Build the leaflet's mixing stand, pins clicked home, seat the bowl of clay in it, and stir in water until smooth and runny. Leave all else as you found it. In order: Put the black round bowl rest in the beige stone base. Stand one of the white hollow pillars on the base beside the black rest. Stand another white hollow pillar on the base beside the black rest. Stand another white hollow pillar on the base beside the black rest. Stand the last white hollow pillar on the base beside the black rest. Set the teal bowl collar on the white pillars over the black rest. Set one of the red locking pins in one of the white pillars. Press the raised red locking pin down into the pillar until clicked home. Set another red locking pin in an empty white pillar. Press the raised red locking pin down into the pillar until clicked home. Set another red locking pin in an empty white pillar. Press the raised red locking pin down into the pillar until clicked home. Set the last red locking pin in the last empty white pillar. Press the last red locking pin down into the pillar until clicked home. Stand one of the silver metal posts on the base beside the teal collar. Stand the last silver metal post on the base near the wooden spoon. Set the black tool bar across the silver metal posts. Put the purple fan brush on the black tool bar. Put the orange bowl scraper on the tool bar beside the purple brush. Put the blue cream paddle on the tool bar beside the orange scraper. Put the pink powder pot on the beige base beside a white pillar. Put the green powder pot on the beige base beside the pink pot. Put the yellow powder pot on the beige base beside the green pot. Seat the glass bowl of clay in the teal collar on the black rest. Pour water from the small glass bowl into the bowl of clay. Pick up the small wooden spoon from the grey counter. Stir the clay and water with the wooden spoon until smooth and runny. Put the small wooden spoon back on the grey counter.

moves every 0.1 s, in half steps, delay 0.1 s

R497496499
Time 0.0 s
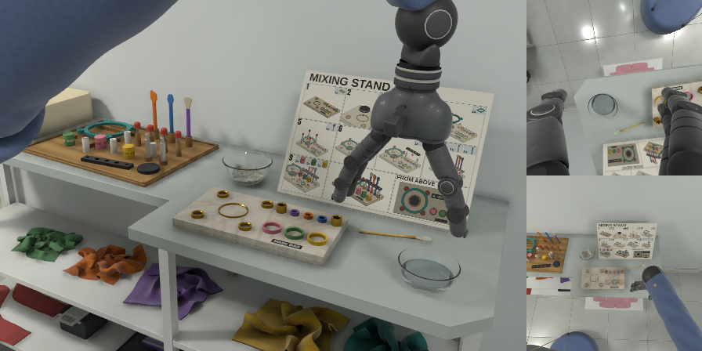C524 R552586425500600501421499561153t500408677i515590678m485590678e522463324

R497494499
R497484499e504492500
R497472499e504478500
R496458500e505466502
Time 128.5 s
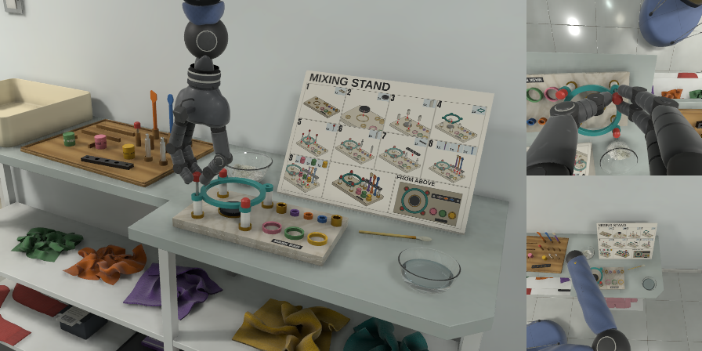C524 R472602486494600504413493548008t500485676i515515677m485515678e473479381

Rt500498500
hold
R497492499t500498500
R498476501t500498500
R498460501i500500501m500501501
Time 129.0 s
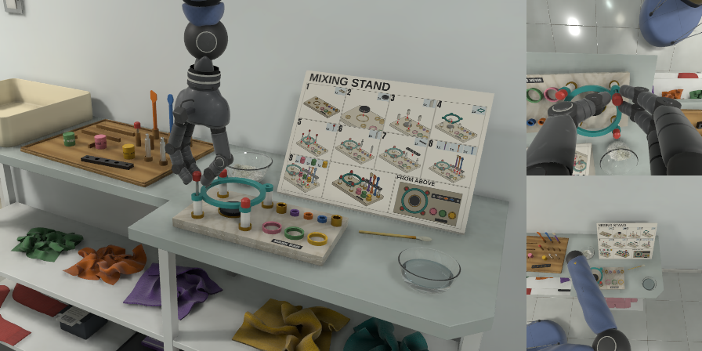C524 R472601486494600503413493548013t500482676i515518677m485518677e473479381

R496456502t500498501e495482494
R492462502e496482495
R482474508t500499500
R475488512
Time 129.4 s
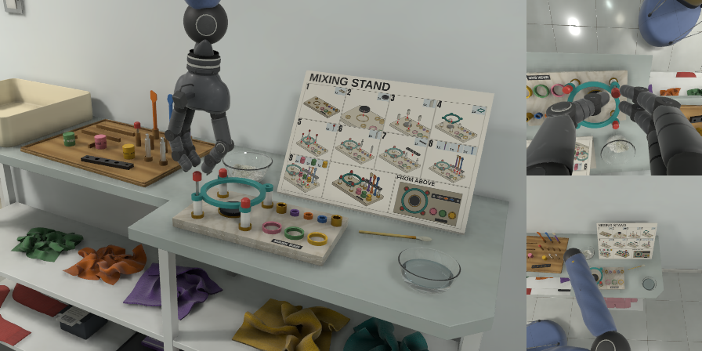C524 R471594486494600504413493548016t500480677i515518678m485519678e472475380

R474496515i500501500
R479500512
R486502507
R492504502
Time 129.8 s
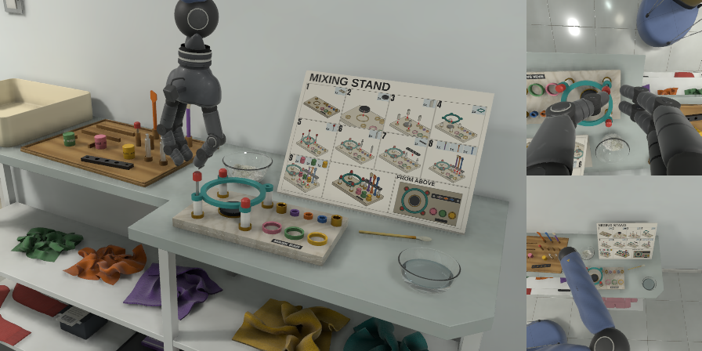C524 R467594489494600503413493548016t500480676i515519678m485519678e472475383

R496504500
R497508499
R497512499
R497518499
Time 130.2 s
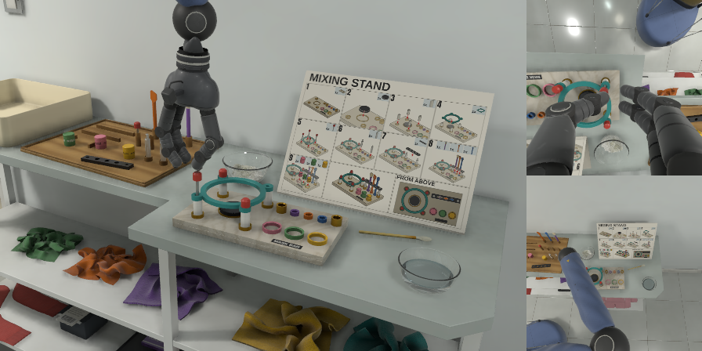C524 R466595489494600503413493548016t500480676i515519678m485519678e473476383

R496520500
R496524500
R498524501t500497502
R497526499
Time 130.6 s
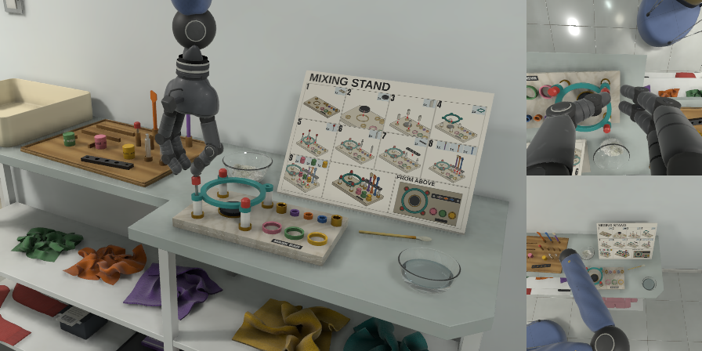C524 R466599489494600503413493548012t500485674i515519678m485519678e473478384

R496532497t500492505e503514505
R495538498t500489506
R493546499t500486507
R493552499t500484508
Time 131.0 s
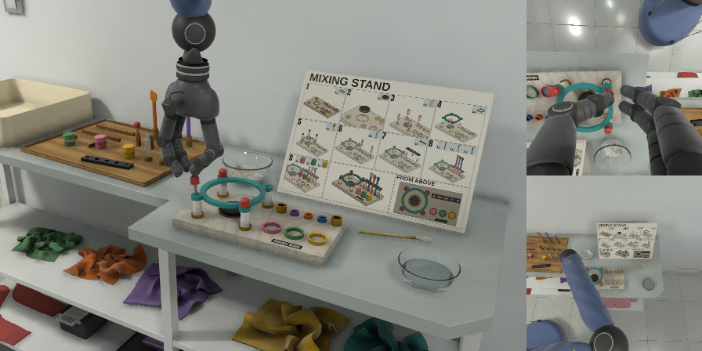C524 R467600489495600503413494548010t500487673i515519678m485519678e474479385

Rt500487506
R495514498t500488505
Rt500487505
hold
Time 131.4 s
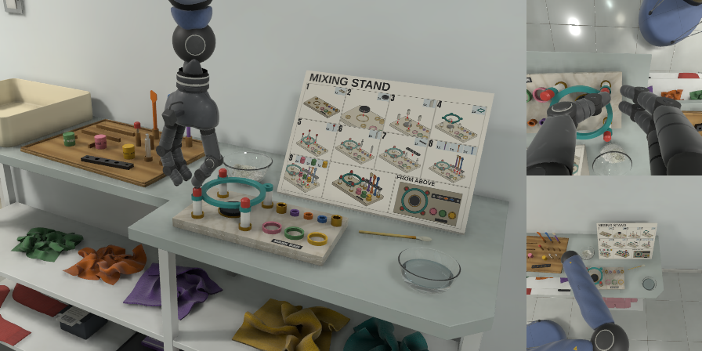C524 R466604489495600503413494548015t500482676i515519678m485519678e474480386

R497512499t500484504i500503500m500503500
R497496499t500483504
R495478504t500482504
R483468534t500488502
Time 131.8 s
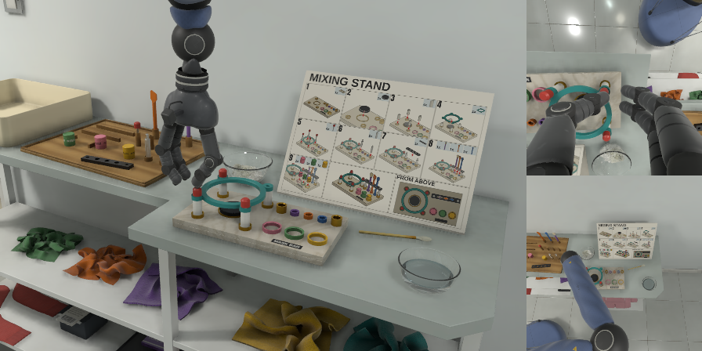C524 R466604489495600503413494548022t500477678i515521678m485521678e474480386

R464462570500502500500t500506498e506476565
R449470599t500511497e508474602
R445478614499502498500t500510497e507482618
R442484617500504500500t500506498e503488620
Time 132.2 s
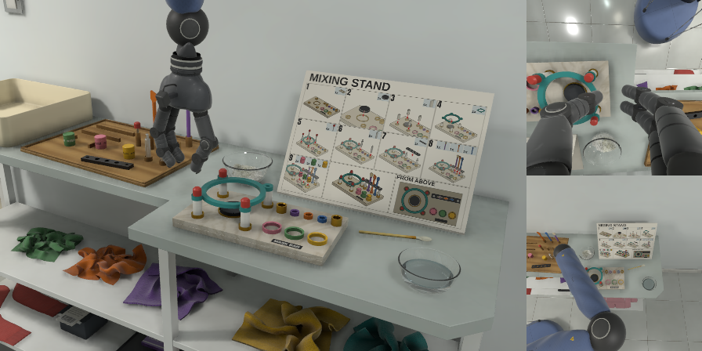C524 R459597504494600503413494549026t500473678i515522678m485522678e475474404

R442484617e498490618
R444486617502502499500e493496618
R444488617502502499500e488502620
R442490617502504499500e482500621
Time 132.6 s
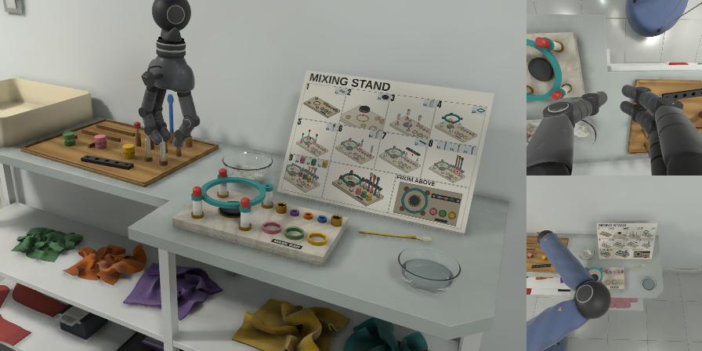C524 R448595529495600503414494551023t500477677i515522678m485522678e474472430

R442494617e478506618
R442498617502502499500e472508619
R444502617502502499500e466508617
R444504617502502499500
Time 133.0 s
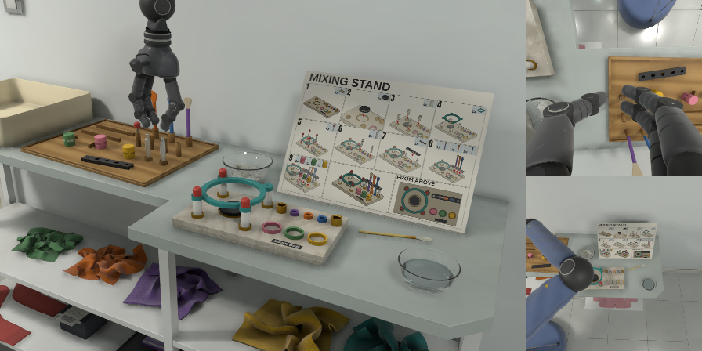C524 R438594550495600502415494553023t500477676i515522678m485522678e470472450

R444504617502504499500
R444508617
R443508615501502497500e445518614
R446508607501502497500e444516603
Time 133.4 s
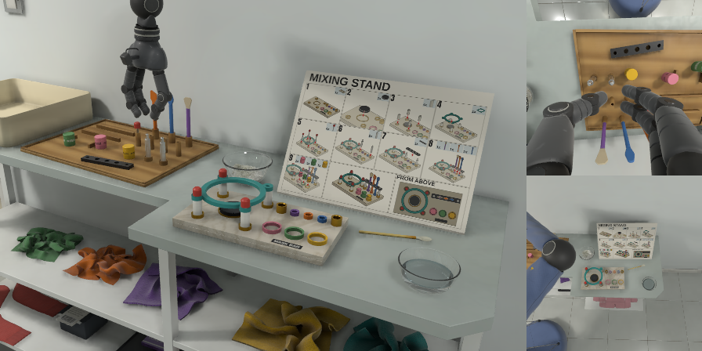C524 R426596578495600502416494554023t500477676i515522678m485522678e458475480

R453508593502502499500e448518588
R470514563502502499500
R483518534
R494514511
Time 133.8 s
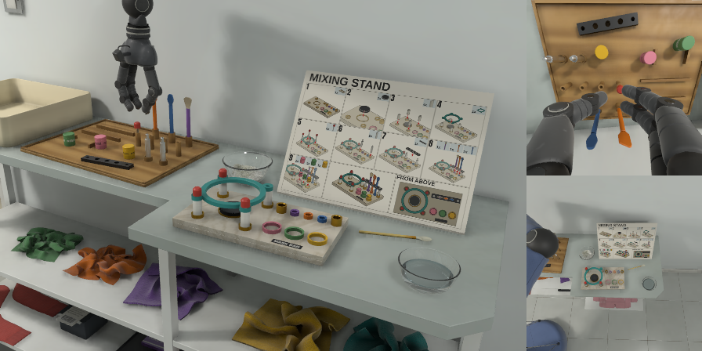C524 R418599595496600502417495556023t500477676i515522678m485522678e450478494

R496504502
hold
hold
R492510497
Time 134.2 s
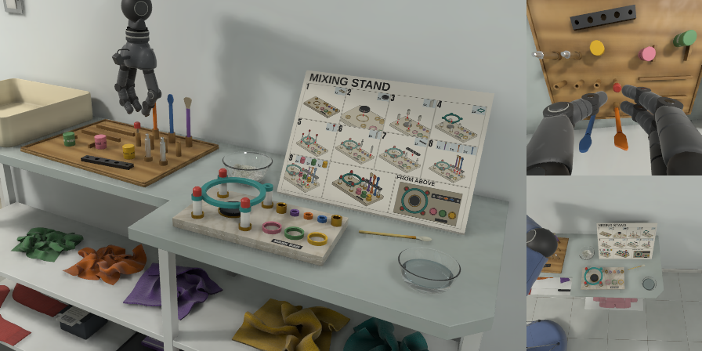C524 R418600596496600503417495556023t500477676i515522678m485522678e450479494

R488522493
R490530493
R495532498
R496532500
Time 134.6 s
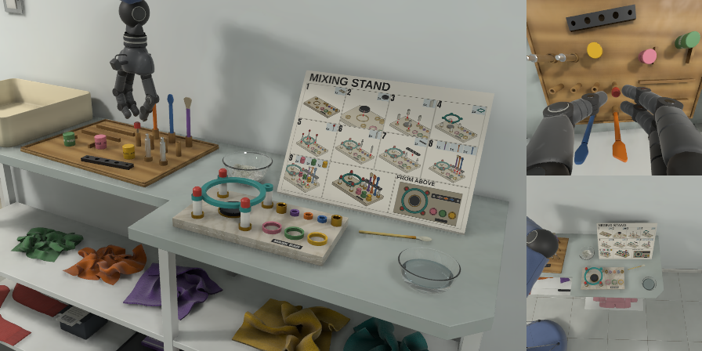C524 R416604595496600503417495556023t500477676i515522678m485522678e450481494

R496528500
R496514500
hold
hold
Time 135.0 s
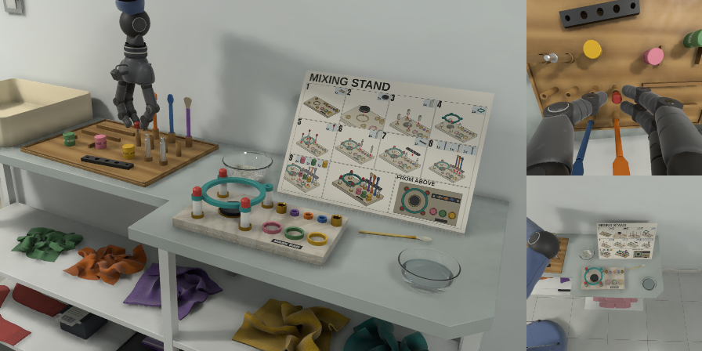C524 R416610595496600503417495556023t500477676i515522678m485522678e450486495

R498498501
R498498501t500504500i500495500m500495500
Rt500505500m500494500
Ri500495500m500494500
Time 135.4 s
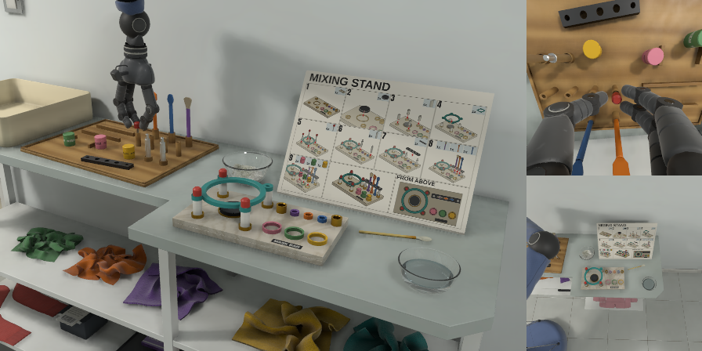C524 R416610595496600503417495556017t500480676i515519678m485519679e450486495

Rt500505500i500494500m500494500
Rt500505500i500495500m500494500
Rt500505500i500494500m500494500
Rt500499500i500494500m500499499
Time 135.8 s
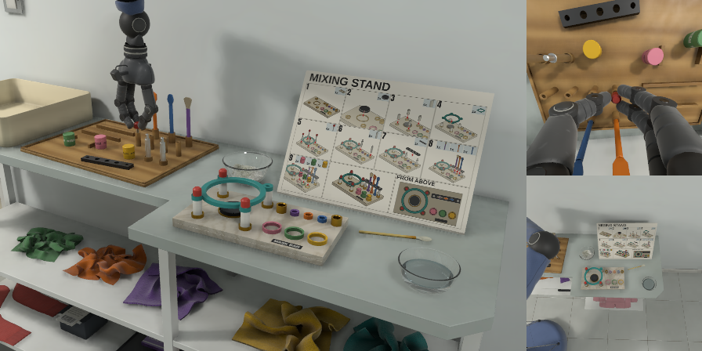C524 R416610595496600503417495556007t500484677i515513678m485514679e450486495

Ri500494500
Rt500504499i500498499m500495498
Rt500509497i500497498m500492498
R497494499t500512496i500496497m500490497
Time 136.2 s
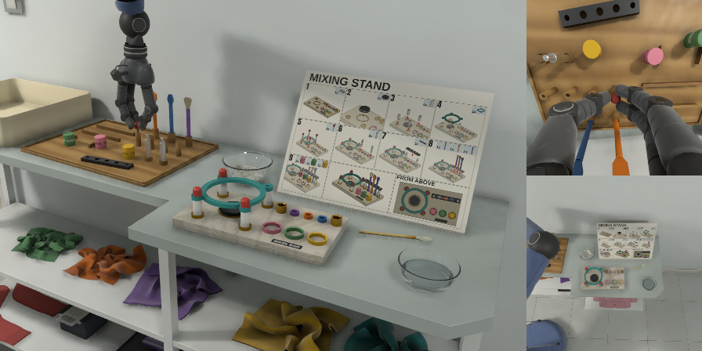C524 R416610595496600503417495556006t500483677i515510679m485513678e450486495

R497478499t500510496i500495497
R498456501e496472497
R498434501i500495498
R502424495
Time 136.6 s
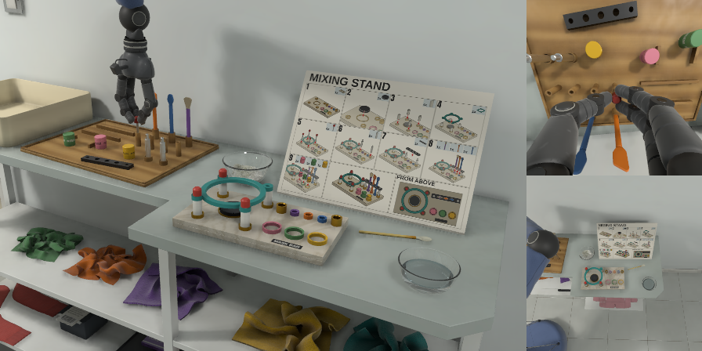C524 R416603595496600503417495556004t500485677i515510678m485513679e450480494

R527438468t500509496m500490496
R553458440e537474437
R576474418t500510496i500494498m500489496e549480415
R584478410e548482409
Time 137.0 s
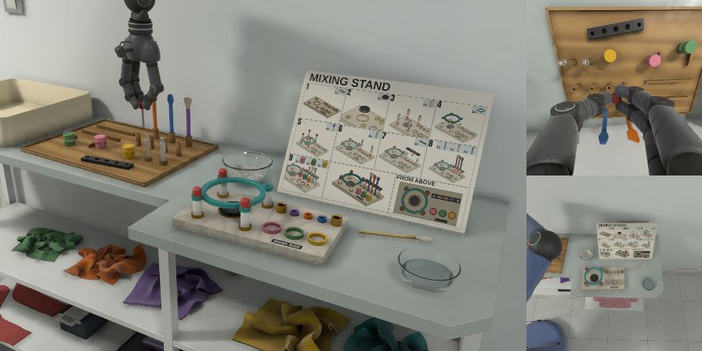C524 R424594587496600503417495556004t500486676i515510678m485513679e454475486

R587480407e547488403
R584478410e541486404
R584480410t500511496e537490405
R585484407e534492402
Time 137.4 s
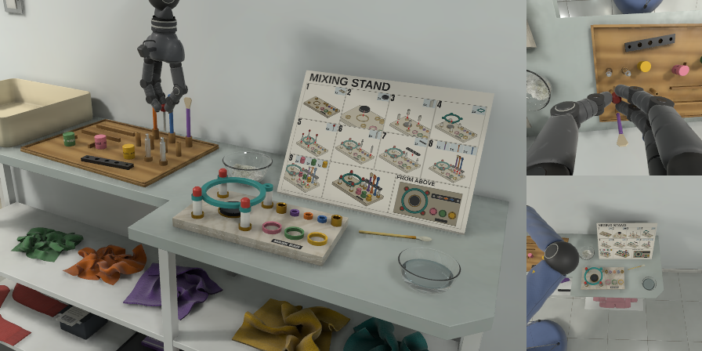C524 R442590567496600504417495555004t500486676i515510678m485513679e464470465

R587484407e530496404
R587486407e526496404
R587490407e521498408
R585494407e518502412
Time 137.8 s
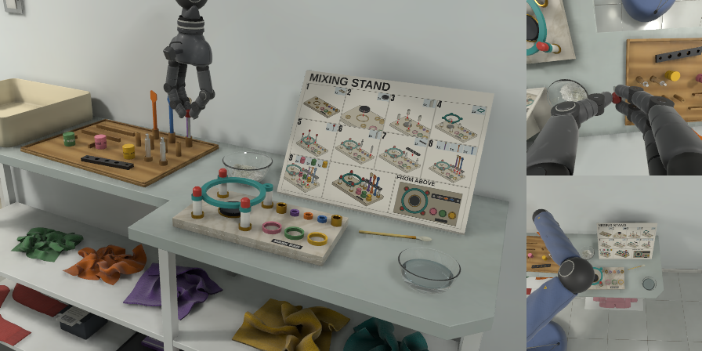C524 R463587545496600504417494555004t500486677i515510678m485513679e471468439

R585494407e515504414
R587498407e512506417
R587500407e508506419
R585502407t500511495i500493497m500488495e507510421
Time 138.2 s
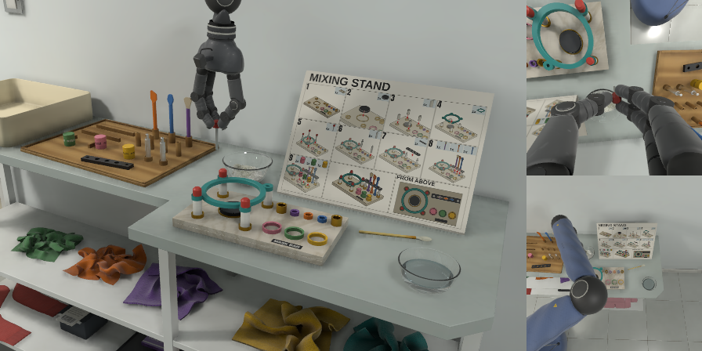C524 R479587528496600503417495555004t500486677i515510678m485513679e473468424

R585502407e506514427
R586504409m500487495e503512430
R578502417e501512440
R567502427e500512453
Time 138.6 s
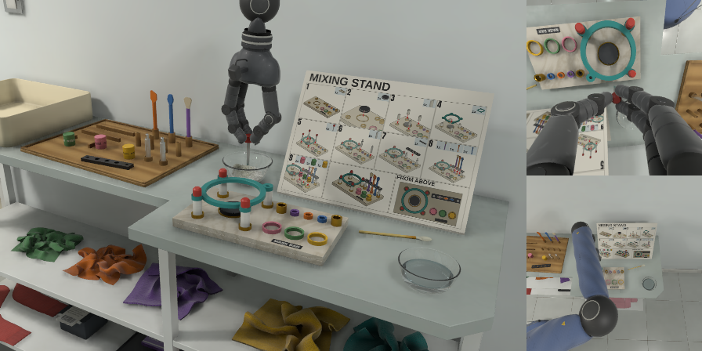C524 R500589507496600503417494555004t500486676i515510678m485513679e474470404

R544508448e501512473
R526512470
R508510489
hold
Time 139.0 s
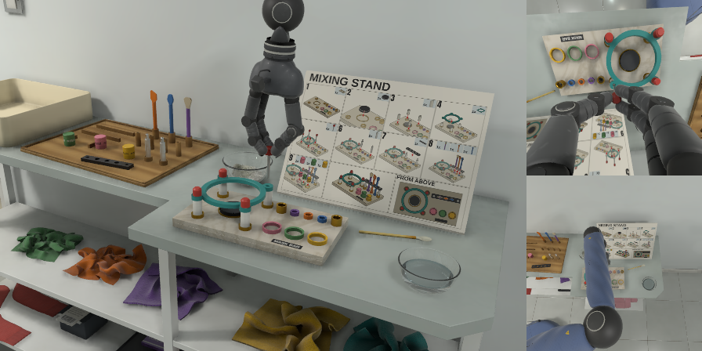C524 R507591499496600503417495556003t500486676i515510678m485513679e474471399

hold
hold
hold
R496500502502500504500
R497506504503500505500
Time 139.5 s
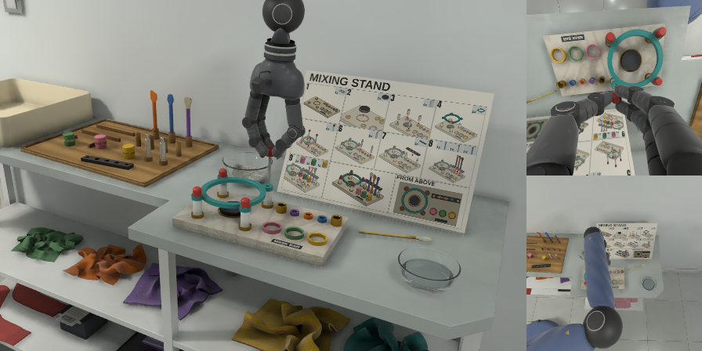C524 R507591499496600503417495556003t500486676i515510678m485513679e474472399

R497508504
R496508502
R496506500
R497506499
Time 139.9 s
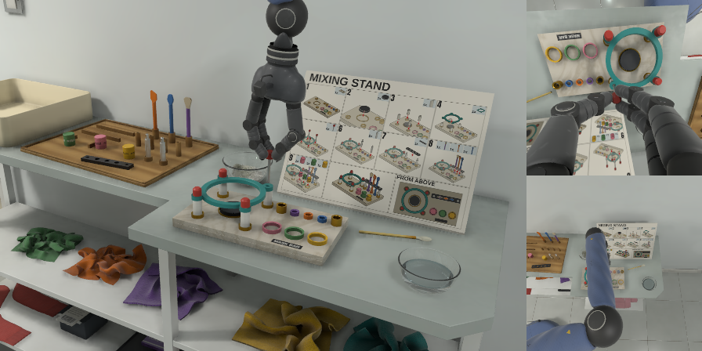C524 R507593500494600504417492555003t500486676i515510678m485513679e474473399

R497508499
R497510499
R496508500
R496504502
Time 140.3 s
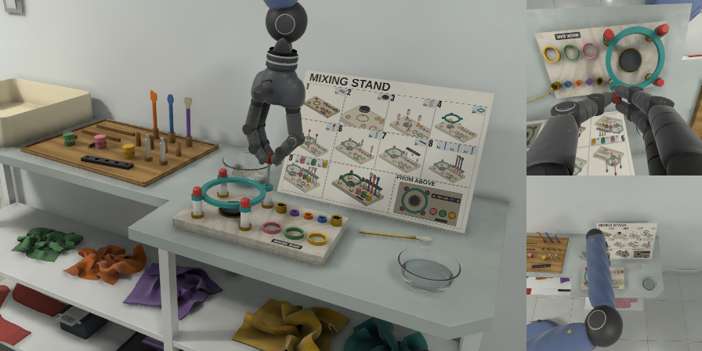C524 R507596500494600504417492555003t500486676i515510678m485513679e475475399

hold
hold
hold
R496498497
R496500497
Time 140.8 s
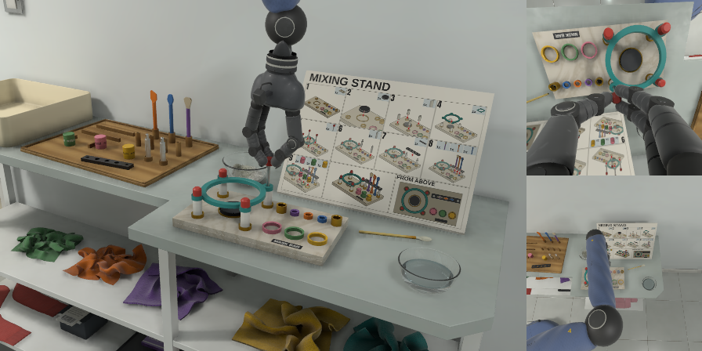C524 R507597500494600504417492555003t500486676i515510678m485513679e475475399

R497504499
R498508501
R497512499
R497514499
